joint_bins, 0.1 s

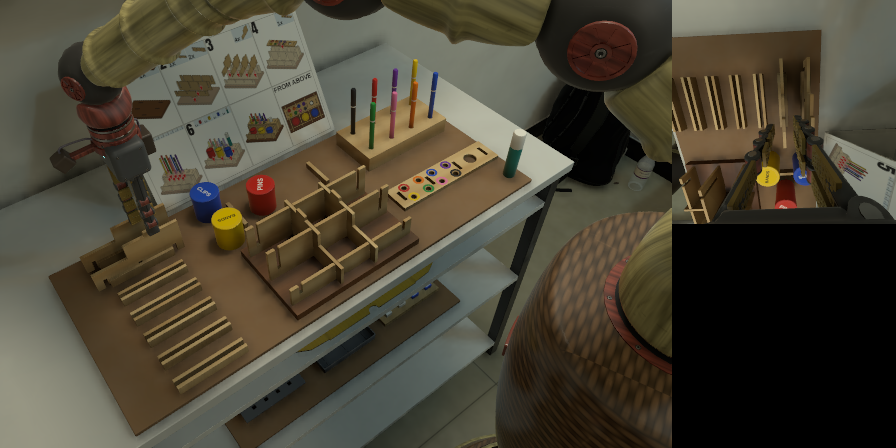R joints -8 56 19 51 0 54 120, 801 112 896, 0 0 -100, 93 -37 0, 30. Torso joints 309. Base. Camera 182 521 1604, 35 -58 -74, -86 -51 -1

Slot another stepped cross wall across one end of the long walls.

128 131 129 127 129 125 127 58 128 128 128 128
